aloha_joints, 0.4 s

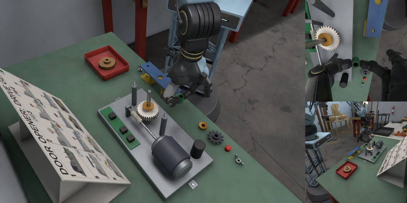R joints 16 38 42 110 -34 45 -111, 658 168 118, 0 1 -100, -91 42 0, 16, tips 0 -22 157, 30 95 176, 0 17 160, -30 96 176. Torso joints 496. Camera 1167 286 676, -61 -26 -75, -46 89 7
[0.285, 0.659, 0.726, 1.915, -0.600, 0.789, -1.936, 0.11, 0.000, -0.022, 0.157, 0.030, 0.095, 0.176, 0.000, 0.017, 0.160, -0.030, 0.096, 0.176, 0.496]

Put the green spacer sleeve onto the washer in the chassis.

[0.417, 0.630, 0.795, 1.811, -0.543, 0.932, -2.090, 0.01, 0.000, -0.018, 0.155, 0.030, 0.094, 0.177, 0.000, 0.009, 0.156, -0.030, 0.095, 0.176, 0.496]
